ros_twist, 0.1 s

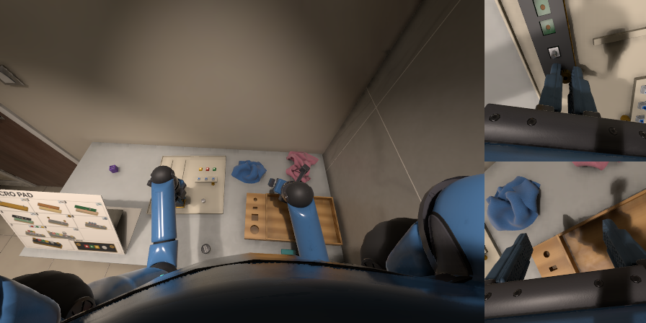R 384 -214 162, 49 -9 -87, -47 -86 -18, 94. L 439 226 44, 0 0 -100, 86 -51 0, 14. Base. Camera 99 -10 840, 53 -7 -84, -14 -99 0

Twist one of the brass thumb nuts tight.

right_twist: {linear: {x: 0.000, y: 0.000, z: 0.000}, angular: {x: 0.00, y: 0.00, z: 0.00}}
right_gripper: {position: 0.094}
left_twist: {linear: {x: 0.000, y: 0.000, z: 0.000}, angular: {x: 0.00, y: 0.00, z: -2.11}}
left_gripper: {position: 0.029}
cmd_vel: {linear: {x: 0.000, y: 0.000}, angular: {z: 0.00}}
